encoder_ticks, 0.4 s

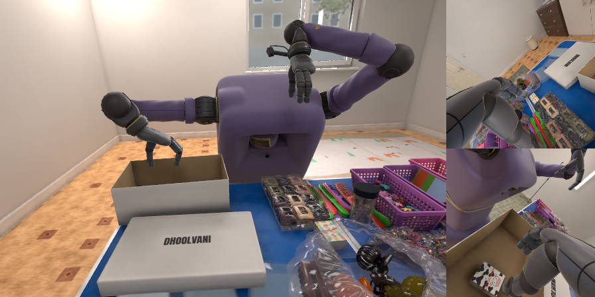R joints 144 82 -102 106 132 -87 -67, 512 -373 144, -1 0 -100, -7 100 1, 59, tips 16 3 106, 26 78 107, 7 78 107. L joints 148 14 -64 114 94 -115 99, 476 25 317, 0 0 -100, -100 0 0, 83, tips 17 11 104, 26 -92 107, 7 -92 107. Torso joints 12. Camera 1147 -211 409, -94 2 -34, 4 100 -4
3681,2982,882,3257,3546,1055,1290,59,16,3,106,26,78,107,7,78,107,3732,2208,1323,3343,3113,738,3175,83,17,11,104,26,-92,107,7,-92,107,12

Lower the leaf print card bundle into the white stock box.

3717,2834,858,3248,3579,1147,1385,60,16,3,106,26,78,107,7,77,107,3742,2209,1320,3340,3119,742,3173,83,17,11,104,26,-92,107,7,-92,107,9
